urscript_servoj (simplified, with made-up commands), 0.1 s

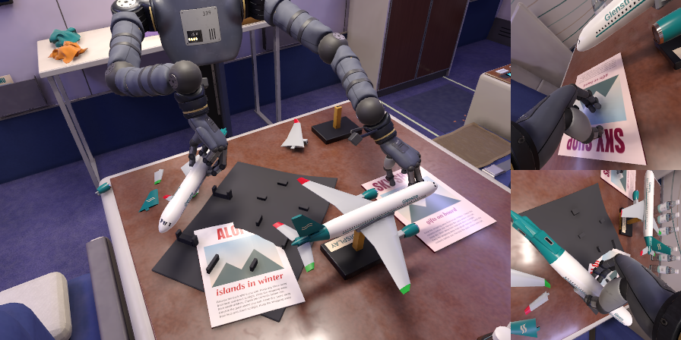R joints 74 7 -54 56 51 -88 -33, 679 -75 879, 8 -46 -88, 43 82 -39, 31, tips 16 21 124, 24 68 126, 6 67 125, -10 43 55, -22 42 50. L joints 68 33 -71 41 38 -51 55, 751 437 748, 8 7 -99, -83 -55 -10, 31, tips 8 -23 124, 23 -69 125, 6 -70 125, -10 -40 66, -21 -39 59. Torso joints 588. Base. Camera 1431 -62 1444, -77 12 -62, 21 98 -7
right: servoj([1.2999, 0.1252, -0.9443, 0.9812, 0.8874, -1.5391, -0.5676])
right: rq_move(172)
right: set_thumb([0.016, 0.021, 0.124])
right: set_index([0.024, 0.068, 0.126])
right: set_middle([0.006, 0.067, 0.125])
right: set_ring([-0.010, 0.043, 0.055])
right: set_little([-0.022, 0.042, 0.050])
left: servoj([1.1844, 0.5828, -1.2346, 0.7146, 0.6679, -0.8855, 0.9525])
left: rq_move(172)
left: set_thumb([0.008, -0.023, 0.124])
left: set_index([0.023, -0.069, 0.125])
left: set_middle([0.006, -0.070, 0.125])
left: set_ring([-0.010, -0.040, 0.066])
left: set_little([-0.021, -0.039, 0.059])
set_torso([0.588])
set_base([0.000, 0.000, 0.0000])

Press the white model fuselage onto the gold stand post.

right: servoj([1.3038, 0.1188, -0.9447, 0.9633, 0.8878, -1.5342, -0.5756])
right: rq_move(212)
right: set_thumb([0.019, 0.051, 0.115])
right: set_index([0.022, 0.052, 0.121])
right: set_middle([0.006, 0.054, 0.120])
left: servoj([1.1863, 0.5298, -1.2337, 0.6459, 0.6729, -0.8403, 0.9282])
left: rq_move(169)
left: set_thumb([0.022, -0.022, 0.126])
set_base([0.000, 0.000, -0.0006])
